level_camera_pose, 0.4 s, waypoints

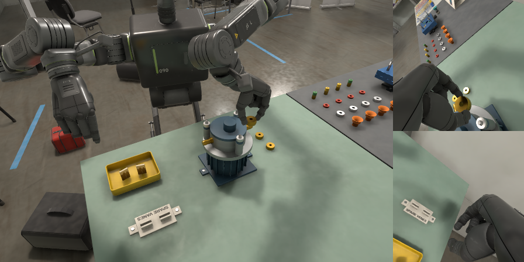R -250 369 435, 1 100 0, 42 0 -91, 7, tips 15 31 124, 15 63 125, 6 44 74, -10 40 66, -22 39 60. L 122 400 514, 0 100 0, -92 0 -39, 13, tips 15 -26 125, 15 -64 126, 7 -45 63, -10 -43 56, -22 -42 51. Base. Camera 1417, -3 65 76, 100 5 0
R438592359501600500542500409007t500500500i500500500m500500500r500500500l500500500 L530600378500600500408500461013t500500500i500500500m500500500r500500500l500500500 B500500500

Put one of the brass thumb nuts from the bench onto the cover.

R438592359500600500542500409007t499500500i500500499m500499499 L523604375500600499419500442000t501487497i502513497l501501500
